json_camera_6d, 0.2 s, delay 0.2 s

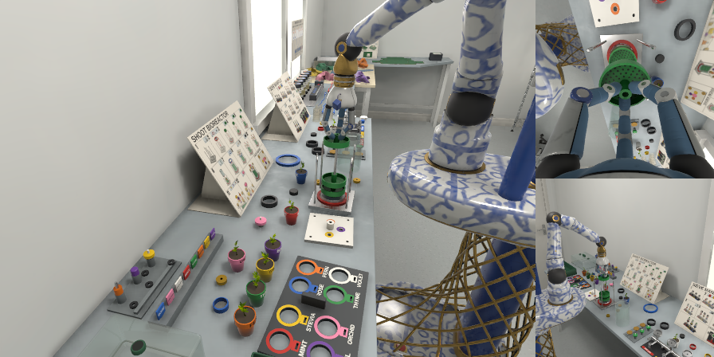R 216 -136 980, -1 88 47, -64 -37 68, 12, tips 0 -14 146, 13 7 147, -11 6 146. Base. Camera 602, -2 -88 -48
{"arm": {"position": [0.216, -0.136, 0.980], "rotation": [-0.771, 0.290, -0.567, -0.637, -0.367, 0.678], "gripper": 0.012, "thumb": [0.000, -0.014, 0.146], "index": [0.013, 0.007, 0.147], "middle": [-0.011, 0.006, 0.146]}, "base": [0.000, 0.000, 0.000]}

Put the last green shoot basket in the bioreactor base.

{"arm": {"position": [0.216, -0.130, 0.983], "rotation": [-0.776, 0.287, -0.561, -0.631, -0.370, 0.682], "gripper": 0.000, "thumb": [0.001, -0.007, 0.143], "index": [-0.003, -0.002, 0.138], "middle": [-0.001, 0.004, 0.142]}, "base": [0.000, 0.000, 0.000]}
